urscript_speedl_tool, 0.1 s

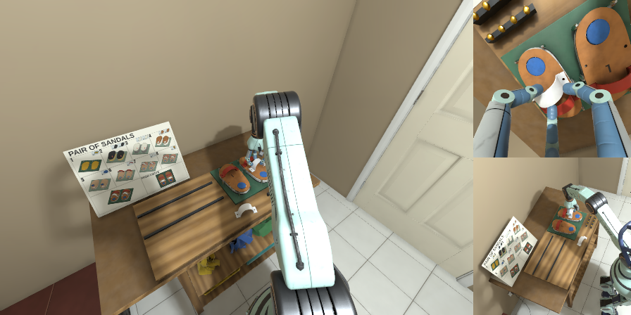R 96 630 709, 2 100 -1, -91 2 42, 37, tips 0 -25 146, 25 14 146, -23 13 147. Base. Camera 737, 0 65 76, 100 0 0

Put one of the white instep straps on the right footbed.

speedl(in_tool([0.000, 0.000, 0.000, 0.00, 0.00, 0.00]), a=5)
rq_move(192)
set_thumb([0.000, 0.000, 0.000])
set_index([0.000, 0.000, 0.000])
set_middle([0.000, 0.000, 0.000])
set_base([0.000, 0.000, 0.00])
